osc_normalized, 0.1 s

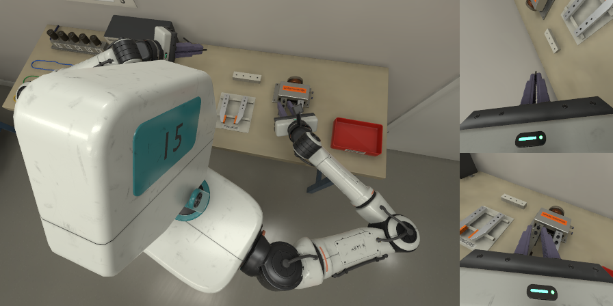R 524 -37 83, 63 51 -58, 63 -78 0, 26. L 498 311 207, 78 -23 -58, -58 6 -81, 4. Base. Camera 95 -133 846, 21 21 -95, 54 -84 -7

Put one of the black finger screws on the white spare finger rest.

[0.008, 0.005, -0.011, 0.000, 0.000, 0.000, 0.60, 0.000, 0.000, 0.000, 0.000, 0.000, 0.000, 1.00, 0.000, 0.000, 0.000]
